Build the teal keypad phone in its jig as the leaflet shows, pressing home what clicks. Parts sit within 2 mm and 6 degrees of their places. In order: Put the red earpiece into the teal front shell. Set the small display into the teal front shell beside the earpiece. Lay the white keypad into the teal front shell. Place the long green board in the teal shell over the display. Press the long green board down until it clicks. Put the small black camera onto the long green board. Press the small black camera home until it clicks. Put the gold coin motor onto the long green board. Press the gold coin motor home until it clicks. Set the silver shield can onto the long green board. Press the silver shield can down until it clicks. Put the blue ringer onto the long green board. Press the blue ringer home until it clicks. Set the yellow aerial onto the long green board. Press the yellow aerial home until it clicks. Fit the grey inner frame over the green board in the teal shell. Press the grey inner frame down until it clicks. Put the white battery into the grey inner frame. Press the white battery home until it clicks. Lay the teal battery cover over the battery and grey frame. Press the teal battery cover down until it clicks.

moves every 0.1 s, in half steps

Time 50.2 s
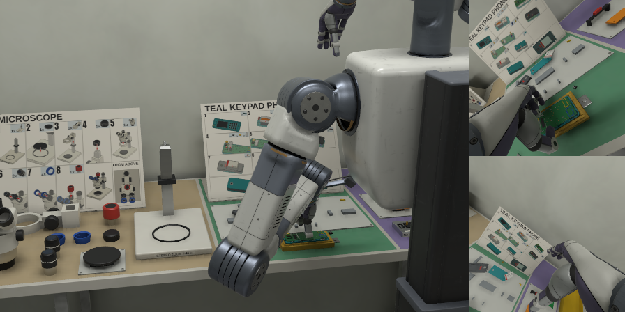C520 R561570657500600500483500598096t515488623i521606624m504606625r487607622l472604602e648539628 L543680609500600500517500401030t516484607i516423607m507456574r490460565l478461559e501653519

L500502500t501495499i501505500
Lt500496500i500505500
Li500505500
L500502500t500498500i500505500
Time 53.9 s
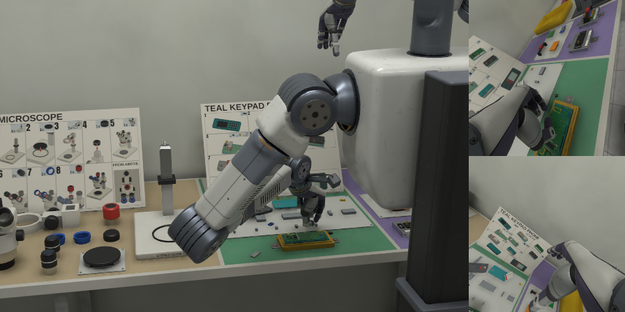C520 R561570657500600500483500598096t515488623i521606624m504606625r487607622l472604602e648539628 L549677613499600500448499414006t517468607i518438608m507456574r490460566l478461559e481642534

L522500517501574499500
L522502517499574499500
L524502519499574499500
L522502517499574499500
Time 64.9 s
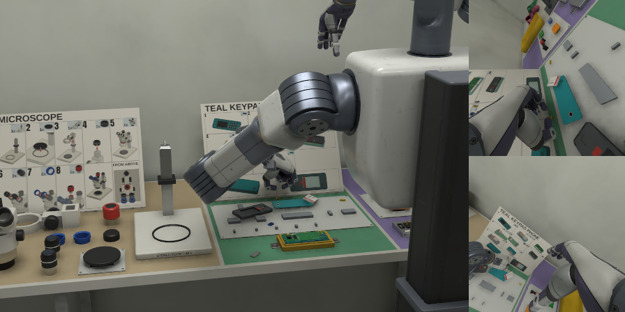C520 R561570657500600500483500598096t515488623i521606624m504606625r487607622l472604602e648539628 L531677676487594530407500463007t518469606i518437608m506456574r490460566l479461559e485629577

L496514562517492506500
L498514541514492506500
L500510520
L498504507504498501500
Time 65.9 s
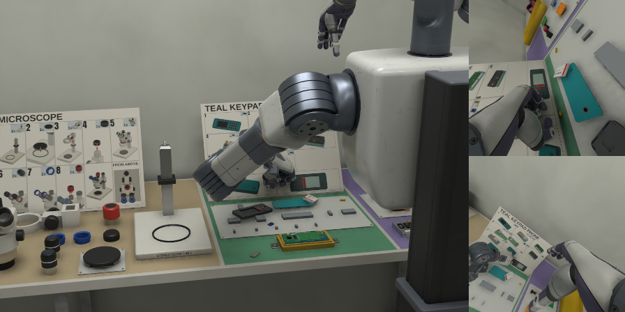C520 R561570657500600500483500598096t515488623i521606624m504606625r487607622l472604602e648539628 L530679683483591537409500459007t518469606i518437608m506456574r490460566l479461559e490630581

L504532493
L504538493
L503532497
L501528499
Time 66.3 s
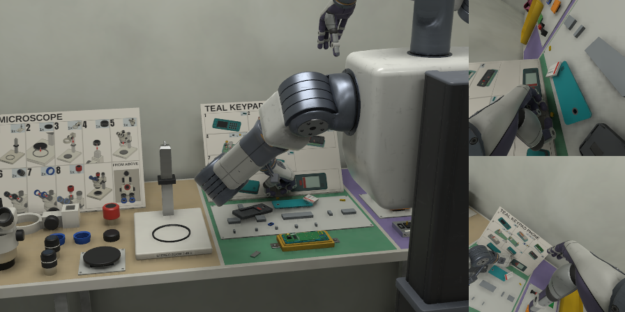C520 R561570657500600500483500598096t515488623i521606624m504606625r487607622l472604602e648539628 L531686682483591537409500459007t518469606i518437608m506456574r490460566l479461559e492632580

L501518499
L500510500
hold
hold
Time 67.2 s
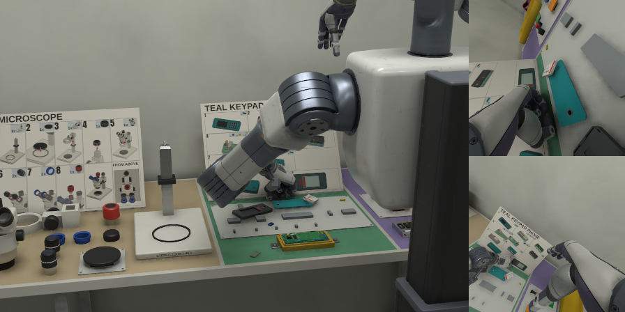C520 R561570657500600500483500598096t515488623i521606624m504606625r487607622l472604602e648539628 L531688682483591537409500459002t518465607i519440608m506456574r490460566l479461559e493632580

Li500505500
Lt500504500i500505500
Lt500503500i500501500
Lt500499498i500502498m500500499r500500499l500500499
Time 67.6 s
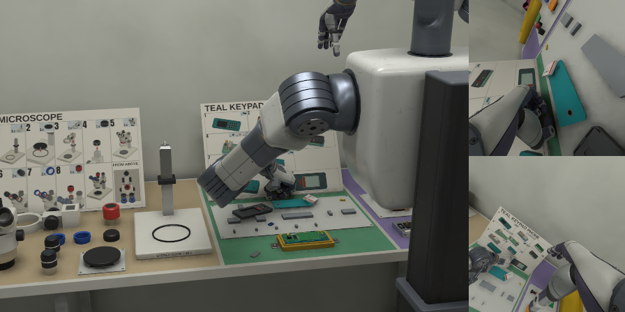C520 R561570657500600500483500598096t515488623i521606624m504606625r487607622l472604602e648539628 L531688682483591537409500459001t518466607i519445608m506456574r490460566l479461559e493632580

Lt500496498i500502498m500500497r500500497l500500497
hold
Lm500500497r500500497
Lm500500497r500500497l501499498
Lt500498500i500502500m500500497l501499498
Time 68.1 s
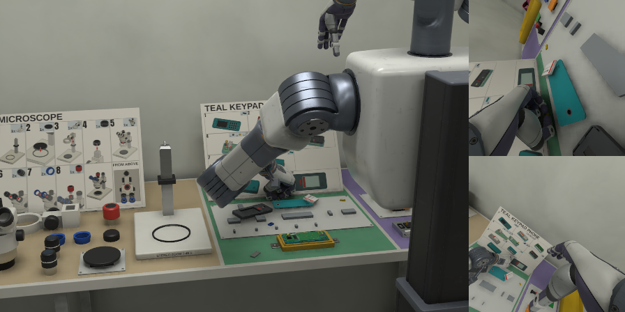C520 R561570657500600500483500598096t515488623i521606624m504606625r487607622l472604602e648539628 L531688682483591537409500459000t518465606i519445607m506456570r490460563l478461556e493632580

L500498500r500499498
L500490500t500498499m500500498
L500476492t500497499i500503499r500499499l500500499
L500460477499500499500
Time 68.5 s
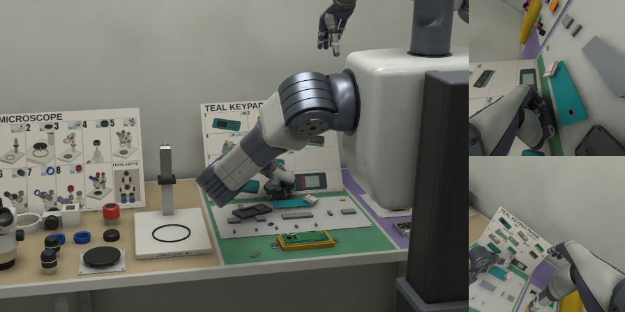C520 R561570657500600500483500598096t515488623i521606624m504606625r487607622l472604602e648539628 L531686682483591537409500459000t518465606i519445608m506456567r490459560l479460554e492632579

L501460449t500498499
L502466421499498499500m500500501l500500501
L502478401499498499500
L502484395499498499500
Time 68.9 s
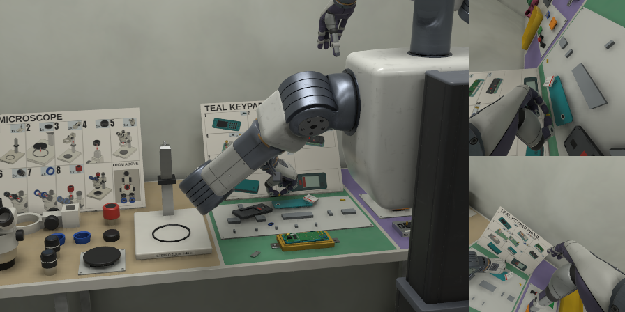C520 R561570657500600500483500598096t515488623i521606624m504606625r487607622l472604602e648539628 L531679667484592536409500458000t518465606i519445608m507456568r490459560l478460555e482632568

L504490394497498497500
L504492394
L503492397497498497500t500497498i501503498
L504494394i501504498m500500499l501500499
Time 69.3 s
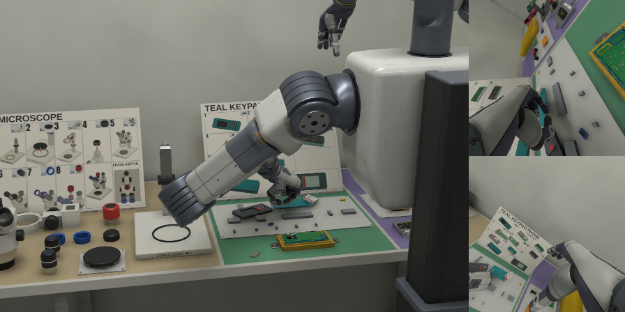C520 R561570657500600500483500598096t515488623i521606624m504606625r487607622l472604602e648539628 L532677648484592536410501457000t518465606i519445608m507456568r490459560l478460555e473632551

L504496394497498500500
L504498394497498500500r500499499
L503500400t500496499
L503502405497498497500t500497499i500503498
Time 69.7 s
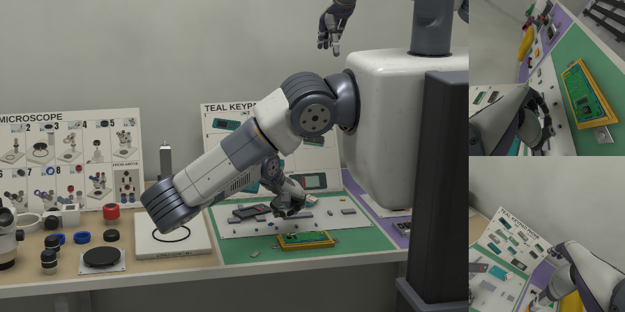C520 R561570657500600500483500598096t515488623i521606624m504606625r487607622l472604602e648539628 L532676626484593534410501456000t517465606i519445608m507456567r490458560l479460554e466627535

L502506424t500496499
L501510446
L501510469499500499500t500497499r500501501
Lm500500501l500500501
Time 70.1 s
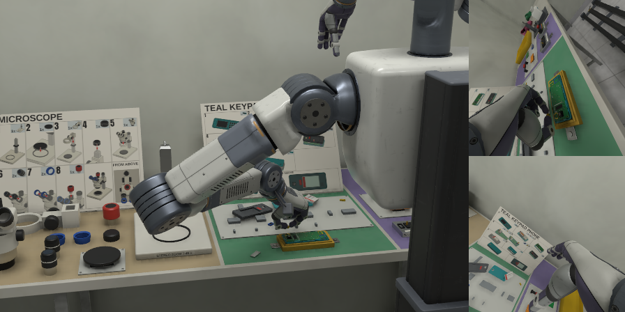C520 R561570657500600500483500598096t515488623i521606624m504606625r487607622l472604602e648539628 L533677612485593533411502455000t517465607i519445608m507456567r490458559l479460554e463622526

L500502497
hold
L500500500
hold
hold
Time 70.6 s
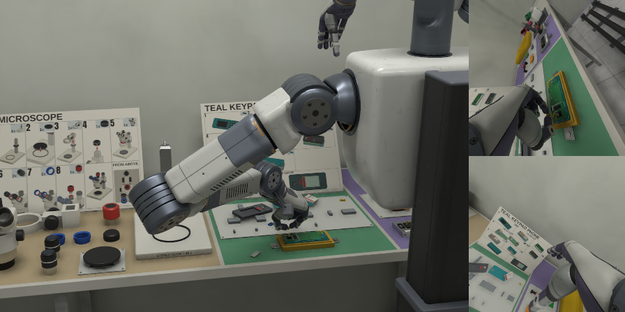C520 R561570657500600500483500598096t515488623i521606624m504606625r487607622l472604602e648539628 L533678611486593533411502455000t517465607i519445608m507456568r490459560l479460555e463622526

L501514501499500499500
L501524501
L501524501
L500516500
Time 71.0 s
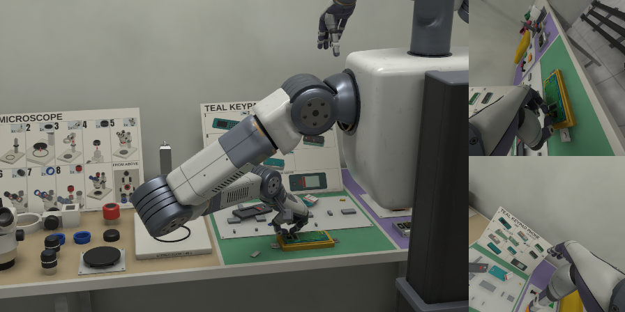C520 R561570657500600500483500598096t515488623i521606624m504606625r487607622l472604602e648539628 L533681611486594532411502455000t517465607i519445608m507456568r490459560l479460555e464624526

L500508500
hold
hold
Lt500498499i500502499
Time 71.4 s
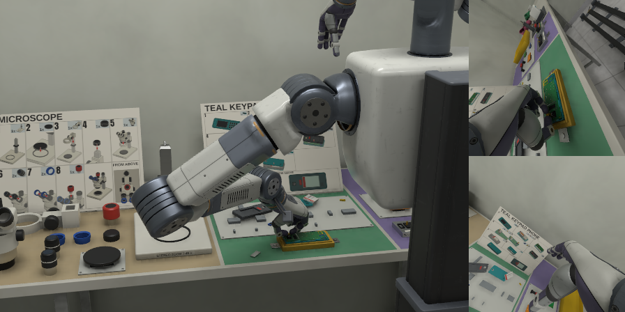C520 R561570657500600500483500598096t515488623i521606624m504606625r487607622l472604602e648539628 L533682611486594532411502455000t517465607i519445608m507456568r490459560l479460555e464624526

L500498500t500499500i500501500
Lt500501500i500499500
L500496500t500504500i500497500
L500492500t500505501i499495500
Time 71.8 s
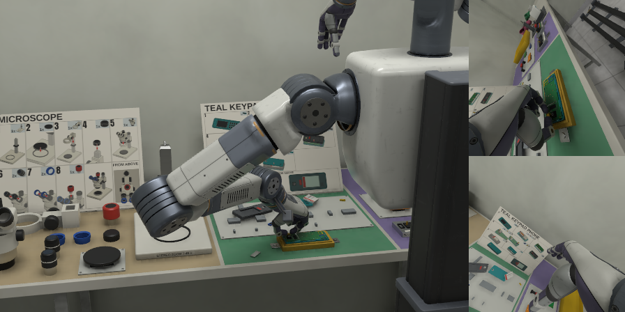C520 R561570657500600500483500598096t515488623i521606624m504606625r487607622l472604602e648539628 L533682611486594532411502455003t517467607i519443608m507456568r490459560l479460555e464624526

L500486500499500499500t500502500i499494500m500500502r500500502l500500502
L500486503490500496500r500501503l500501503
L497490506479500493500m500500502r500502503
L494494508471500490500m500500502r500501503l500501503
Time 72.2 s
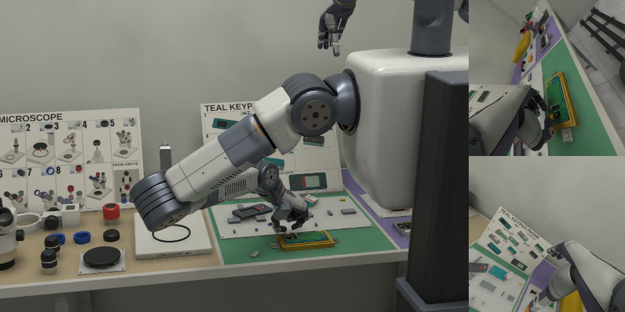C520 R561570657500600500483500598096t515488623i521606624m504606625r487607622l472604602e648539628 L533679611490597523411501455006t517468607i518438608m507456570r491460563l478461558e463622529

L494496511466500485500m500500502
L494498511466500485500m500500502
L496498510471500487500m500500502r500499501
L497498506482500493500m500500502
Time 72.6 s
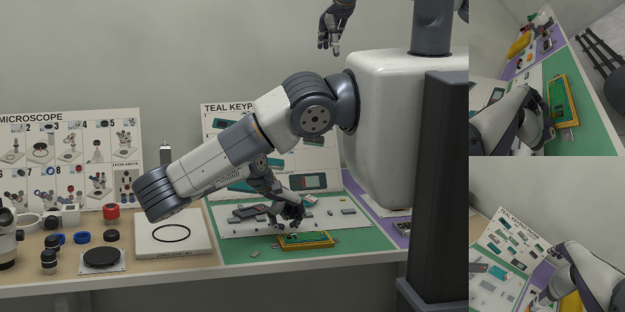C520 R561570657500600500483500598096t515488623i521606624m504606625r487607622l472604602e648539628 L532679613499600501411500455006t517468607i518438608m507456572r490460565l478461559e463622537

Lm500500502
hold
hold
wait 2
L501504496t500495500i501505500
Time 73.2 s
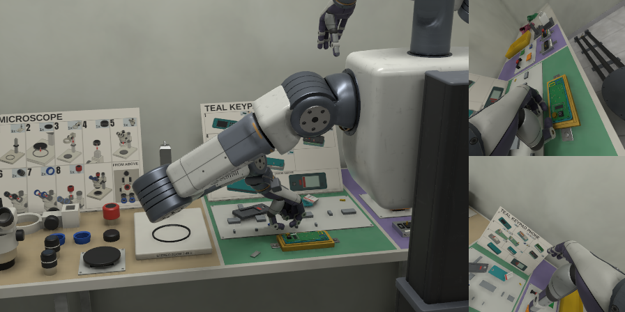C520 R561570657500600500483500598096t515488623i521606624m504606625r487607622l472604602e648539628 L532679613499600500411499455006t517468607i518438608m507457574r491459566l478461559e463622538

L506508492
L506510492i501505500
L504512493i500505500
L500518497500492497500i500505500
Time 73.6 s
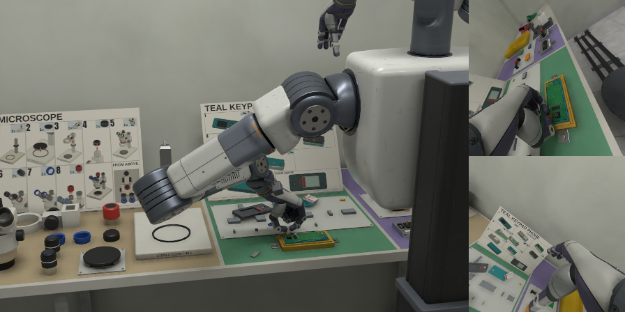C520 R561570657500600500483500598096t515488623i521606624m504606625r487607622l472604602e648539628 L533681611499600500411499454000t517463607i519444608m507457574r491459566l478461559e463623537

L497522497500484497500t500504500i500505500
L496520499500484500500t501499498i501504498
L494522497500488503500t501492496i501507496m500500497r500500498l501500498
L492526497499490501500t502486493i503512493r500500497
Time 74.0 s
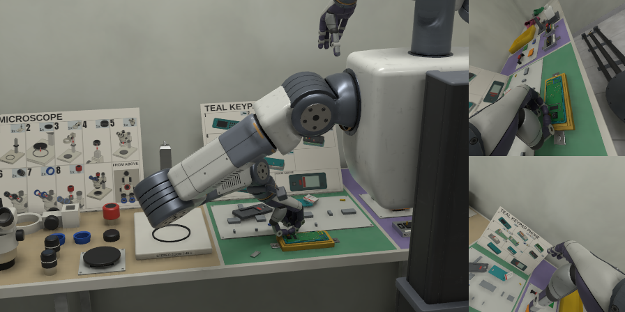C520 R562570656500600500483500598096t515488623i521606624m504606625r487607622l472604602e648539628 L533683611500600501416501446000t517463604i519449606m507457573r491459565l478461559e464624535

L492528497499490501500i502512494m500500497l501499497
L490528496i502511495m500500497r499500497
Lm500500497r499500497l501500498
Lm500500497l500500498
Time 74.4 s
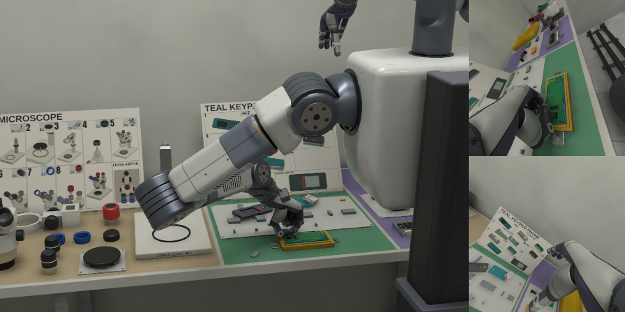C520 R562570656500600500483500598096t515488623i521606624m504606625r487607622l472604602e648539628 L533684611500600501418501442000t518460603i520449604m507456569r490460561l479460556e464624534

Lm500500497r500500497l500500498
L493524496497502500500i502510496
L496506496497516500500t501496499i500503499m499500500r500499500l501500500
L497484497499528501500t500508503i498489503m500501503r500499503l500500503
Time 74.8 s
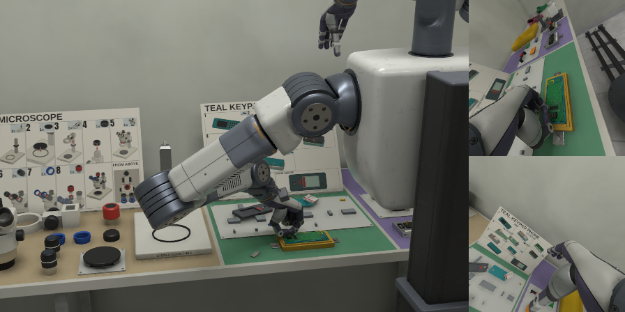C520 R562570656500600500483500598096t515488623i521606624m504606625r487607622l472604602e648539628 L533683611501600500416501445000t517460603i520449605m507456566r490460559l479460554e464624535

L489464491499516501500t499516503i497479503m500500508r500500504
L476452484500494500500t499517504i497479503
L460468469500476500500t499513503r500500502l500500502
L450488462500470500500t500506500r500500502
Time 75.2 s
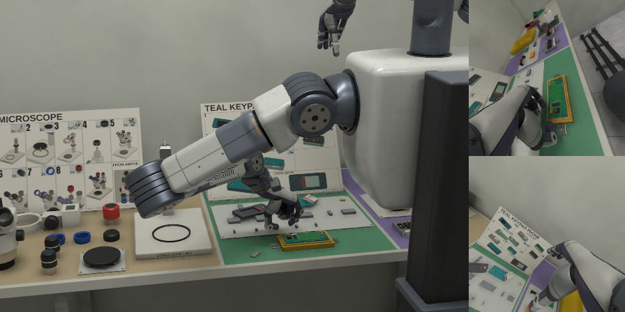C520 R561570657500600500483500598096t515488623i521606624m504606625r487607622l472604602e648539628 L528676608500600500416500445019t517477607i517428608m507456574r490459563l478460557e459616532

L441502459500468500500r500500502l500500502
L440508461500468500500r500500502
L444512462500470500500
L447514462500470500500l501501501
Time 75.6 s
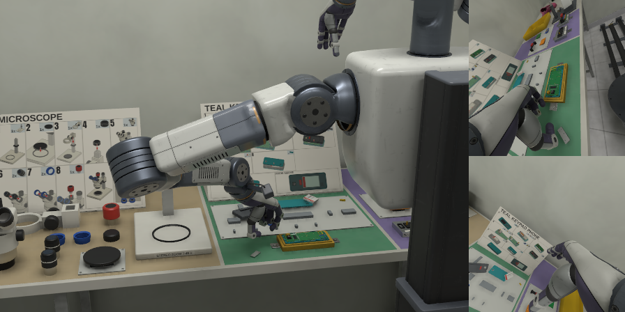C520 R561570657500600500483500598096t515488623i521606624m504606625r487607622l472604602e648539628 L516678599500600500431500428022t517479606i516427608m507456574r490459565l478460559e453600521

L458518471500470500500
L469520480500472500500
L485514490500482500500
L494504497500492500500
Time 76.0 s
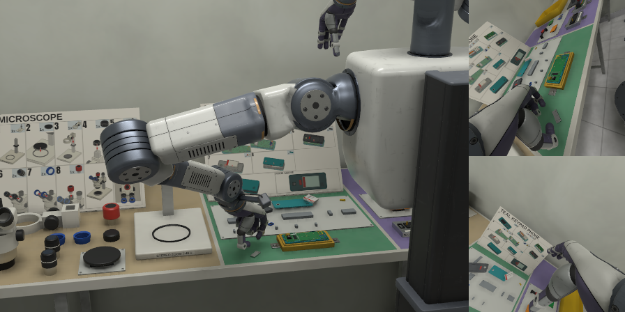C520 R561570657500600500483500598096t515488623i521606624m504606625r487607622l472604602e648539628 L510681595500600500445500416022t517479606i516427608m507456574r490459566l479461560e452593518

L500500500
hold
hold
hold
L504516499
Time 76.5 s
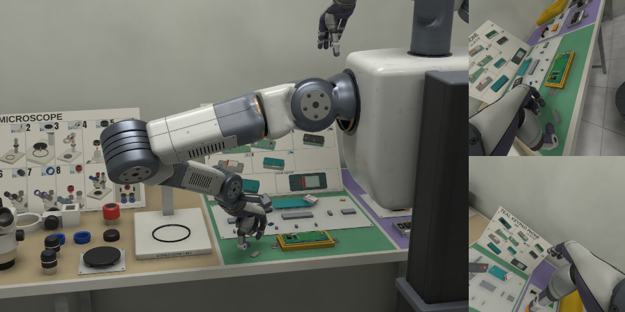C520 R561570657500600500483500598096t515488623i521606624m504606625r487607622l472604602e648539628 L510681595500600500446500416022t517479606i516427608m507456574r490459566l479461560e452593518

L509530497
L509534497
L504530499
L501524499
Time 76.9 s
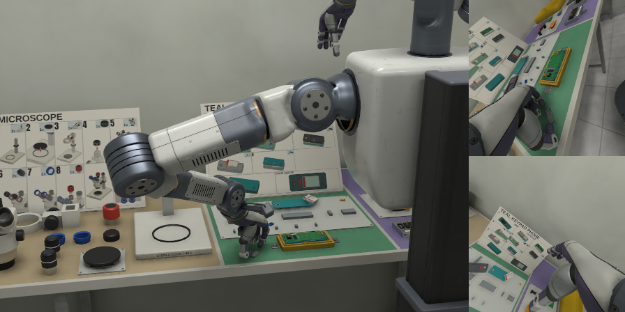C520 R561570657500600500483500598096t515488623i521606624m504606625r487607622l472604602e648539628 L511687594500600500446500416022t517479606i516427608m507456574r490459566l479461560e454600516

L503518500
L500510500
hold
L499504499
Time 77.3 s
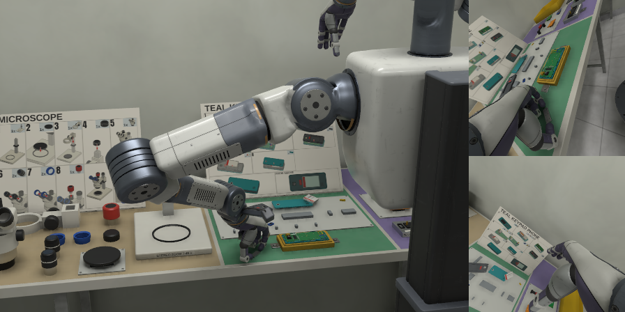C520 R561570657500600500483500598096t515488623i521606624m504606625r487607622l472604602e648539628 L511689594500600500446501416022t517479606i517428607m507456574r490459566l479461560e454602516

hold
Lt500495500i500504501
hold
Li500505500
Li500505500
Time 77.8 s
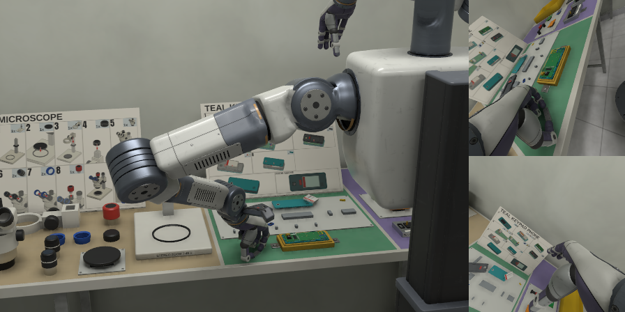C520 R562570657500600500483500598096t515488623i521606624m504606625r487607622l472604602e648539628 L511689594500600500446501416016t517475606i517431607m507456574r490459566l479461560e454602516

Lt500499500i500505500
Lt500498500i500502500
Lt500501500m500500499l500500499
Lm500500497r500500498l500500498
Lt500499500i500503500r500500497l500500497
Lm500500497
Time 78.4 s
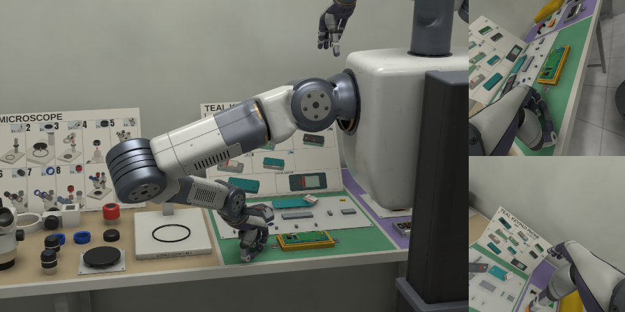C520 R561570657500600500483500598096t515488623i521606624m504606625r487607622l472604602e648539628 L511689594500600500446500416015t517475606i517433607m507456572r490459564l479461558e454602516

Lt500498500m500500497r500500497l501499498
hold
hold
L499496499m500500499r500499499l500500499
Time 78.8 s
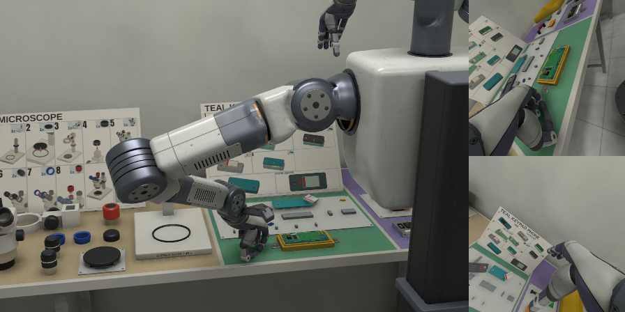C520 R561570657500600500483500598096t515488623i521606624m504606625r487607622l472604602e648539628 L511689594500600500446500416015t517474606i517433607m507456569r490459562l479460556e454602516

L503486500499498501500
L517472509500488500500
L532462516499476499500
L546464522499464496500
